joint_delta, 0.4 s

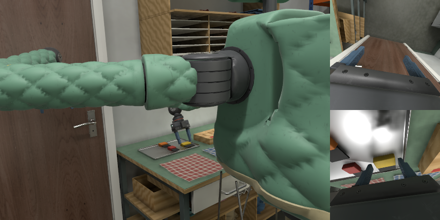R joints 78 37 -98 76 100 -91 -142, 823 -257 835, -42 0 -91, -1 -100 0, 71. L joints 93 66 -84 102 93 -98 36, 755 467 1159, 0 0 -100, 0 100 0, 110. Torso joints 736. Base. Camera -430 707 1346, 82 -54 -19, -56 -83 -6

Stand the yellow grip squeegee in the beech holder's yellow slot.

R495498500496497503498500 B500500500
